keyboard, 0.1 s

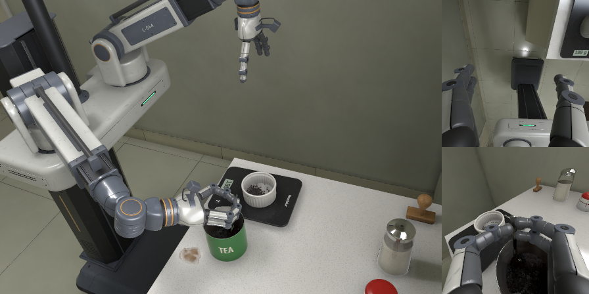R -57 705 629, 89 30 33, 34 4 -94, 2, tips 0 -12 131, 12 7 130, -12 6 131. L 16 583 1036, 1 100 0, -44 0 -90, 126, tips 0 75 145, 12 -74 147, -12 -74 147. Camera 827, -9 65 76, 99 13 0

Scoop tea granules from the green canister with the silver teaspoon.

R> d2 f3 s1 k1 j3 x2
